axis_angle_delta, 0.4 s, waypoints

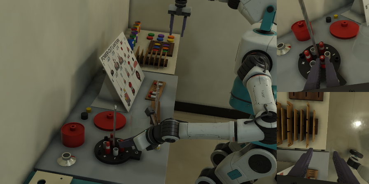R 590 -303 239, 0 0 -100, -96 -27 0, 58. L 399 577 58, 75 -15 -64, -20 -98 0, 13. Base. Camera -83 1420 819, 41 -78 -48, -87 -50 7

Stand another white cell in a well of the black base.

right position: 0.0 0.0 0.0
left position: 0.0 0.0 0.7; rotation: -0.05 0.89 0.45 0.1; gripper: 2.8
base: 0.0 0.0 0.0
